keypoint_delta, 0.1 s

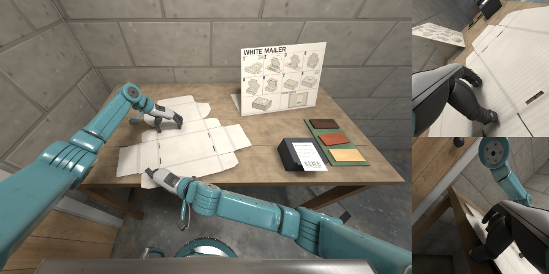R -172 516 207, -47 83 29, -71 -56 43, 26, tips 16 19 106, 16 75 107, 7 44 74. L -168 506 456, 1 100 1, -96 1 -29, 76, tips 16 -1 124, 21 -92 125, 4 -92 125. Base. Head 0 52. Camera 522, 0 78 62, 100 0 0

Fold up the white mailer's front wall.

R508488503486491511496491507t500500500i500500500m500500500 L500517500513499502485501494t495490501i499500500m497493502 B500500500 E501500
